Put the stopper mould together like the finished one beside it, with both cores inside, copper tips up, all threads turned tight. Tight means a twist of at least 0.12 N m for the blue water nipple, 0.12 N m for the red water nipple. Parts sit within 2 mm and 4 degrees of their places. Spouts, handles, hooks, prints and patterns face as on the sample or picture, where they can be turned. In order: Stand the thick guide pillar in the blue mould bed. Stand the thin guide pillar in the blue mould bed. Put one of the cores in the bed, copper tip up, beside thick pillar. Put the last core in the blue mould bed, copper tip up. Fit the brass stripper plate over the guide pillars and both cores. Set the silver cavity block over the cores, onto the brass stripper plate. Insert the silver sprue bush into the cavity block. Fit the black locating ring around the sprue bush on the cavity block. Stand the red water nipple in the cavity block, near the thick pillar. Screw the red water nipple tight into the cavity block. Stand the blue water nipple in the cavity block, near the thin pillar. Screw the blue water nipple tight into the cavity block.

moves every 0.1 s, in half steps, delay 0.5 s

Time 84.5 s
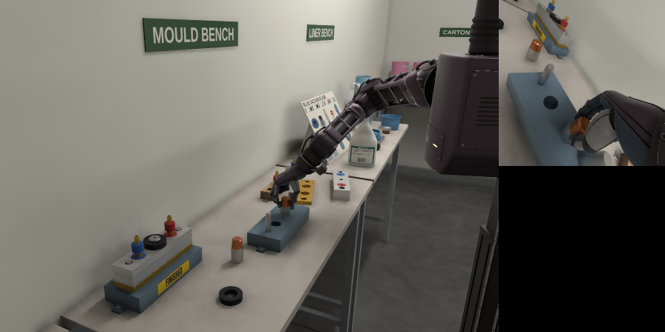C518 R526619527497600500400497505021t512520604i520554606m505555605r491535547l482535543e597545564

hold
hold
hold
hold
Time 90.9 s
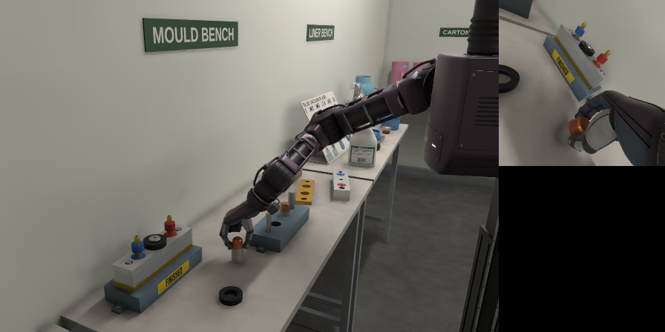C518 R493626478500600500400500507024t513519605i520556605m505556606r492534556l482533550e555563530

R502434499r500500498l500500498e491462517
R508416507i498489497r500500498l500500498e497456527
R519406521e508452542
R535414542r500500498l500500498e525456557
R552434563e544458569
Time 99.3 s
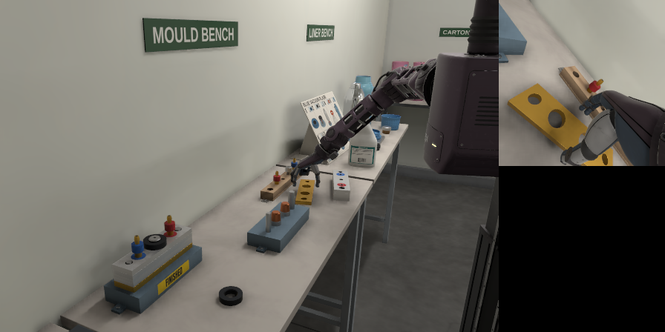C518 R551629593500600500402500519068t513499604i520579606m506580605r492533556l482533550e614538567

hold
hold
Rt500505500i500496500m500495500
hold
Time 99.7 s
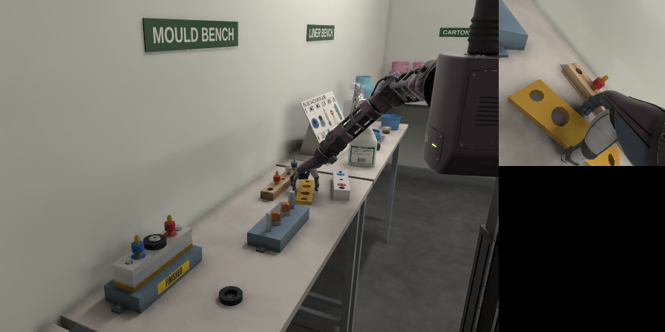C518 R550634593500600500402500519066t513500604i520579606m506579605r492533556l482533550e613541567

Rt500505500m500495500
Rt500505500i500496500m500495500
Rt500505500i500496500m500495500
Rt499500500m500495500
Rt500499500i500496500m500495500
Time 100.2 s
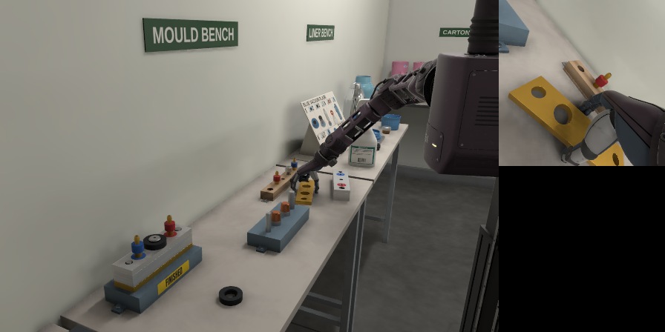C518 R550635593500600500402500519064t513501604i520578606m506579605r492533556l482533550e612543566

Ri500496500m499500500
Ri500496500m500501500
Rt500502500i499500500m500499500
Rt501518499i499493499m500491499r500501499l500500499
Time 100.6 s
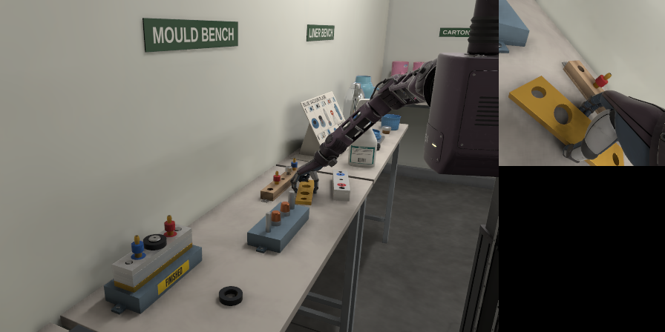C518 R550635593500600500402500519053t513507604i520572606m506572605r492533556l482533550e612543566

Rt502533494i499485498m500484497r500500497l500500498
R499496498t504543488i498478496m499479494l501500498
R498482497r500500498l501501498
R497464495500498500500t504542486i498477495m499478493r500500498l501501498
R495436487500490500500r500500498
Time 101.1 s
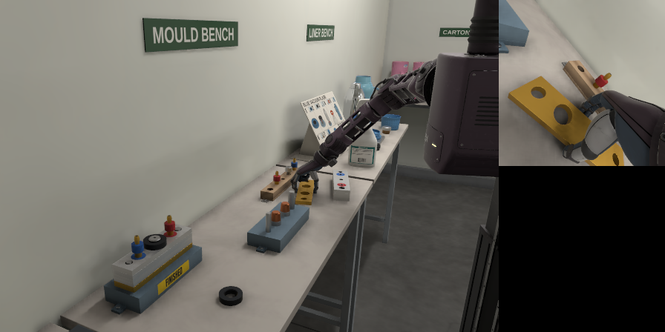C518 R550635593500600500402500519053t513505604i520570606m505571605r492533556l482533550e612543566

R494416478500478500500t503542486r500500498l500500498
R491412468500468500500
R488426463500462500500r500500498l500500498
R485444460500458500500
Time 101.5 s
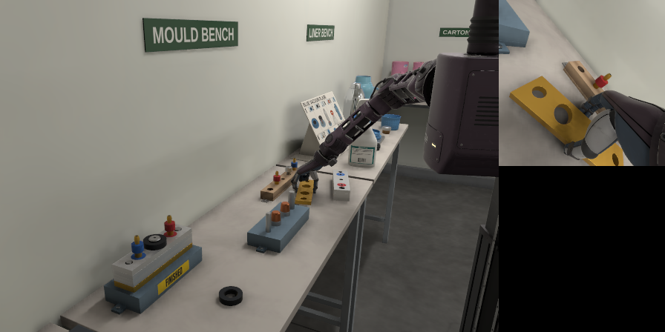C518 R550634593500600500402500519048t513508605i519569605m505569605r492534553l482533547e613542566

R484458459500458500500
R484468459500458500500t502542486r500501498l500501499
R485472458500458500500
R485476458498456501500
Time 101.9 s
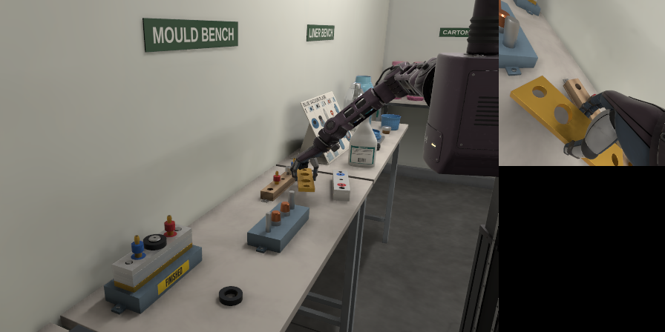C518 R549620589500600500400500503048t513508605i520569605m505569605r492534551l482533545e617534568

R486480460498458501500
R486484460500458500500
R486484460500458500500
R485484458500458500500
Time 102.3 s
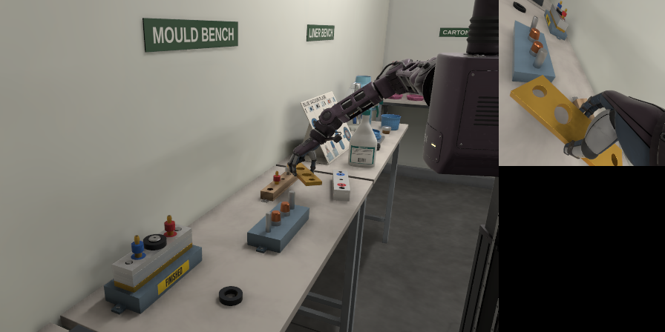C518 R545613581501600500404501471048t513508605i520569605m505569605r492534548l482534544e617532568

R486486460501458502500r500501499l500501499
R487488457500458500500
R488486459500458500500
R486484460500458500500
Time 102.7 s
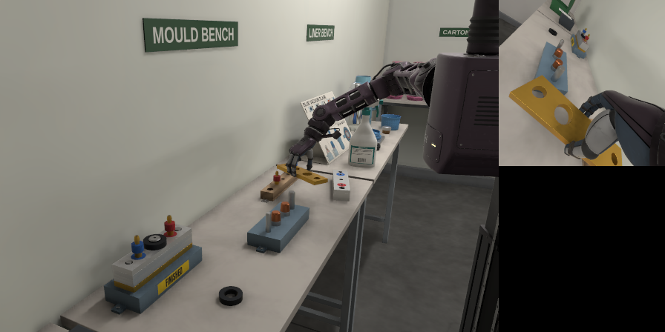C518 R543611573500600500417500444048t512508605i520569605m505569605r492534548l482534544e614534568

R486486460500458500500
R486486460500458500500
R486486460500458500500
R488488459500458500500
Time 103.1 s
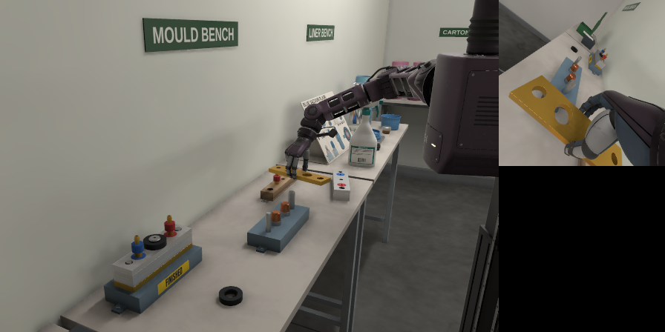C518 R540610566500600500434500425048t512508605i520569605m505569605r492535547l482535543e611536567

R488486459500458500500
R488486459500458500500
R486486460500458500500
R486486460500458500500
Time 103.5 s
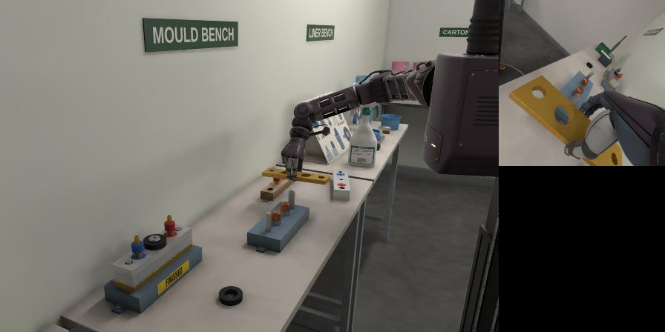C518 R537608559500600500458500409048t512508605i520569605m505569605r492535547l482535543e605539567

R488486459500458500500e455502489
R488486459500458500500e453484490
R487486457500458500500e446468489
R488486459500458500500e442462487
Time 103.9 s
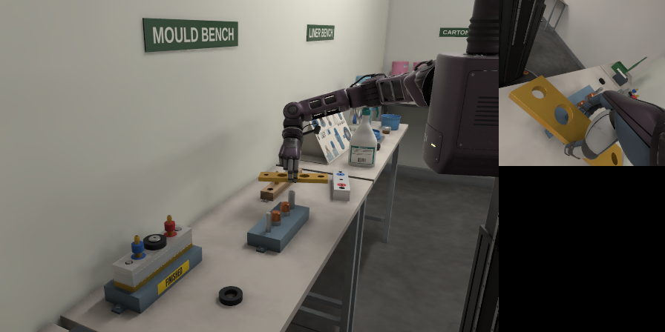C518 R534607551500600500486500401048t512508605i520569605m505569605r492535547l482535543e598542565

R488486459500458500500e444460483
R487486461501458502500e443458480
R487486461501458502500e445458476
R487488461500458500500e442462471
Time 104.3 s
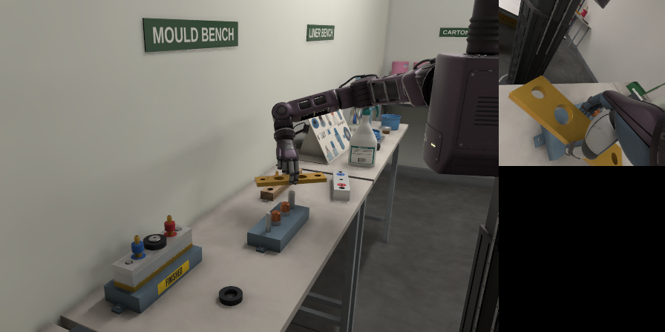C518 R532605544500600500515500401048t512508605i520569605m505569605r492535547l482535543e589543563

R488488459500458500500
R488490459500458500500e443464464
R488492459500458500500e442466459
R488494459500458500500
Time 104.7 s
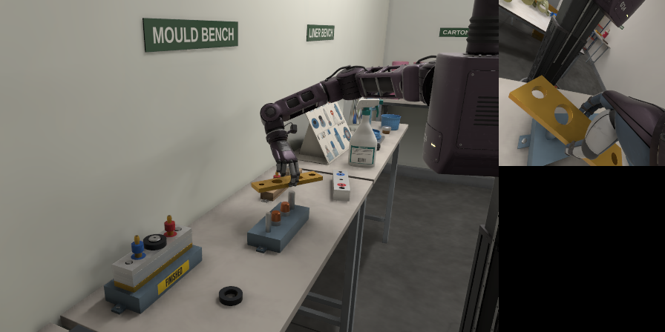C518 R529604536500600500543500410048t512508605i520569605m505569605r492535547l482535543e578535559

R489498460500458500500
R491504464500462500500e453484453
R491508468500466500500e459488456
R493512476501476502500
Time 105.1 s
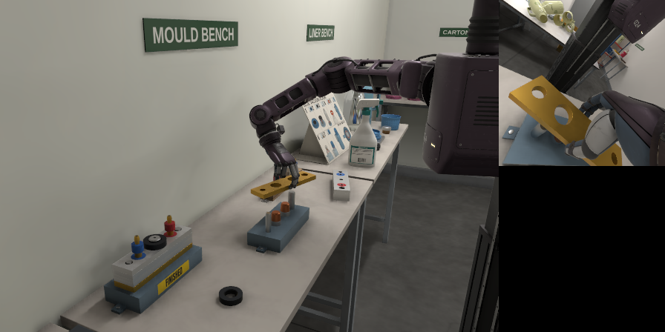C518 R526603528500600500570500428048t512508605i520569605m505569605r492535547l482535543e563527551

R497514483499484503500
R501510490
R502500495500498500500
hold
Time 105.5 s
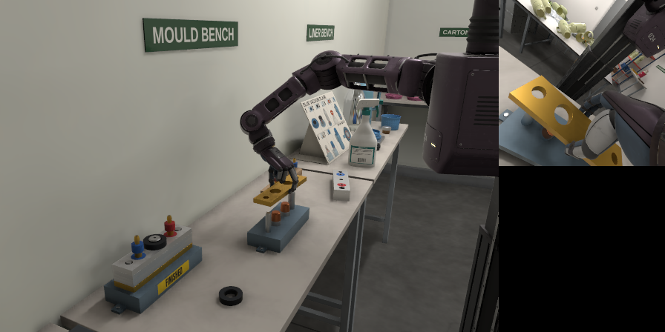C518 R523605522501600500585499447048t512508605i520569605m505569605r492535547l482535543e556525544

hold
Rt505542486r499501500
hold
hold
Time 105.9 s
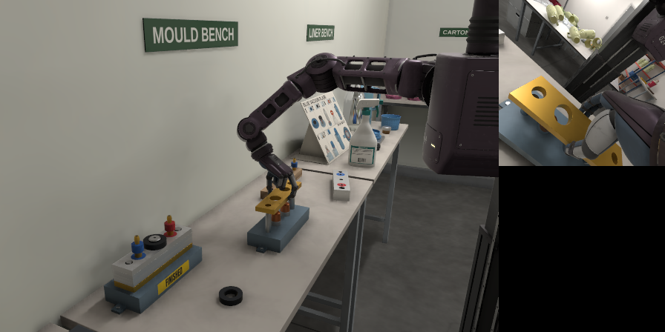C518 R522608519500600500590500455048t512508605i520569605m505569605r492535547l482535543e552526540

hold
hold
R506492499
hold
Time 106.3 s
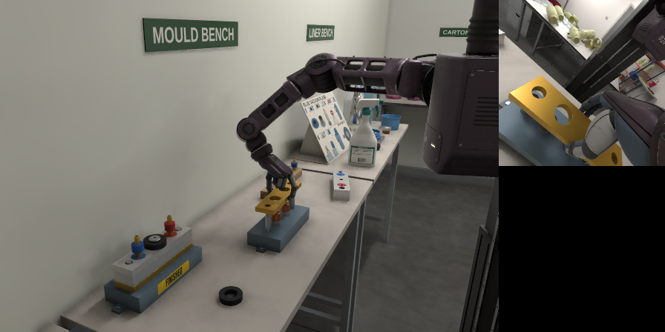C518 R522608519500600500590500455048t512508605i520569605m505569605r491536547l482535543e552526539

hold
hold
hold
R503500498498500501500
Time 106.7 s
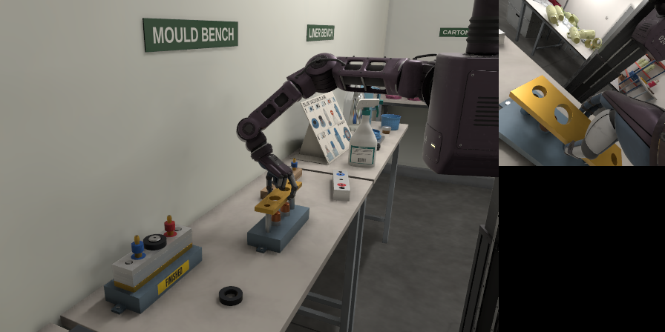C518 R522608519500600500590500455048t513508605i520569605m505569605r491536547l482535543e552526540

R504506500496498500500
R505510502494498501500
R504510500
R503510498
R502508496
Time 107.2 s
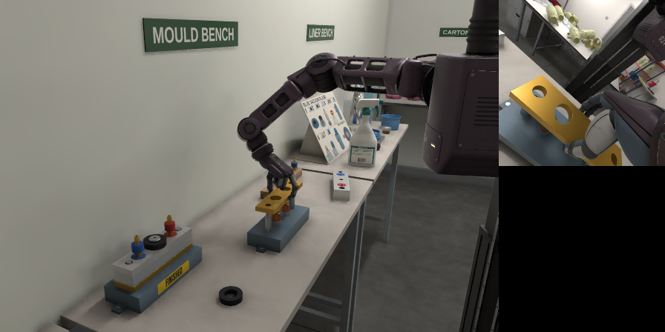C518 R523608519500600500590500455048t513508605i520569605m505569605r491536547l482535543e552526540

R502506496e498502497
R503504498e495502496
R502500499e499500498
Re500500500
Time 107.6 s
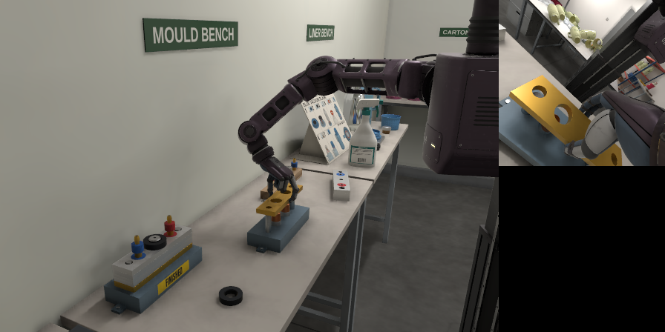C518 R523611520500600497590499456048t513508605i520569605m505569605r491536547l482535543e553529540

hold
hold
hold
R502502496
